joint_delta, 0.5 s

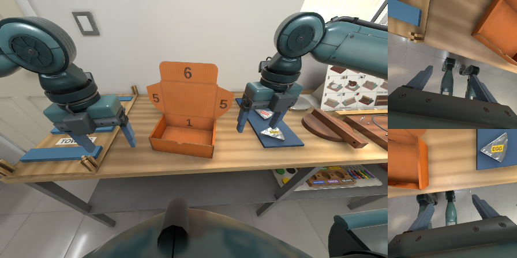R joints 113 56 -91 119 110 -99 62, 368 -216 176, 0 0 -100, 5 -100 0, 90. L joints 119 51 -97 124 114 -92 75, 345 172 172, 1 -2 -100, 4 -100 2, 90. Torso joints 302. Base. Camera 112 -9 416, 74 -8 -67, -11 -99 0

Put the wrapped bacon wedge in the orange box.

R500501500500500500499500 L500499500499500500500500 B496413598
